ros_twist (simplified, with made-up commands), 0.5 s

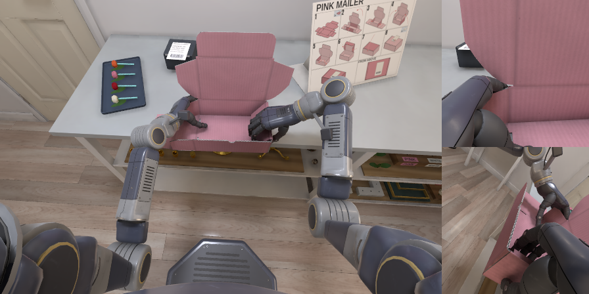R 473 -114 32, -1 18 -98, 0 98 18, 38, tips 16 24 124, 21 77 125, 4 78 125, -12 79 121, -27 76 109. L 571 94 28, 35 -61 -71, -94 -23 -27, 70, tips 15 -4 124, 21 -89 125, 4 -89 125, -12 -90 122, -27 -91 109. Base. Camera 101 3 564, 53 3 -85, 5 -100 0

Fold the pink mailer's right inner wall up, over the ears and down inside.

right_twist: {linear: {x: 0.000, y: -0.002, z: -0.011}, angular: {x: -0.33, y: 0.01, z: 0.02}}
right_gripper: {position: 0.013}
right_thumb: {thumb_x: 0.002, thumb_y: 0.019, thumb_z: -0.005}
right_index: {index_x: 0.000, index_y: -0.014, index_z: -0.002}
right_middle: {middle_x: 0.000, middle_y: -0.010, middle_z: -0.002}
right_ring: {ring_x: 0.000, ring_y: -0.007, ring_z: 0.000}
right_little: {little_x: 0.000, little_y: -0.004, little_z: 0.000}
left_twist: {linear: {x: 0.000, y: 0.000, z: 0.000}, angular: {x: 0.00, y: 0.00, z: 0.00}}
left_gripper: {position: 0.071}
left_thumb: {thumb_x: 0.000, thumb_y: 0.000, thumb_z: 0.000}
left_index: {index_x: -0.001, index_y: -0.002, index_z: -0.002}
left_middle: {middle_x: 0.000, middle_y: 0.000, middle_z: 0.000}
left_ring: {ring_x: 0.000, ring_y: 0.000, ring_z: 0.000}
left_little: {little_x: 0.000, little_y: 0.000, little_z: 0.000}
cmd_vel: {linear: {x: 0.000, y: 0.000}, angular: {z: 0.000}}
